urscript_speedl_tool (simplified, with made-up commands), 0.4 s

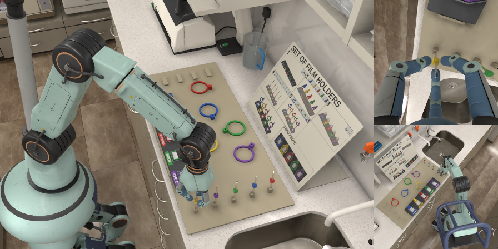R 16 996 624, -1 100 0, 100 1 3, 20, tips 0 -18 146, 16 9 146, -16 9 147. Base. Camera 1086, -1 74 68, 100 1 0

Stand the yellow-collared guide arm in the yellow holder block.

speedl(in_tool([0.000, 0.000, 0.029, 0.00, 0.00, 0.00]), a=5)
rq_move(243)
set_thumb([0.000, 0.014, 0.000])
set_index([-0.008, -0.004, 0.000])
set_middle([0.013, -0.008, 0.000])
set_base([0.000, 0.000, 0.000])
